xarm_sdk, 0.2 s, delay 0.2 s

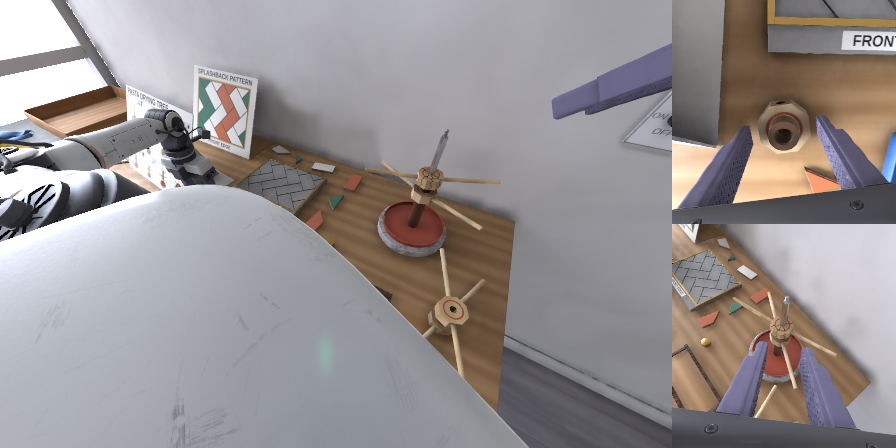R 509 112 451, 26 65 -71, 93 -38 0, 37. L 124 742 42, 0 0 -100, 55 -83 0, 72. Base. Head 53 49. Camera 117 62 557, 40 53 -75, 80 -61 0
right.set_servo_cartesian([509.1, 112.2, 451.2, -179.9, -44.9, 67.9])
right.set_gripper_position(243)
left.set_servo_cartesian([124.4, 741.6, 42.4, 179.8, -0.2, 33.5])
left.set_gripper_position(477)
base.move(0.0, 0.0, 0.0)
head.move(52.7, 48.6)

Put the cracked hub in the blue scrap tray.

right.set_servo_cartesian([508.9, 112.0, 451.0, -179.9, -44.9, 67.8])
left.set_servo_cartesian([124.5, 741.4, 25.6, 179.8, -0.2, 33.5])
left.set_gripper_position(398)
base.move(-0.1, 0.0, 0.0)
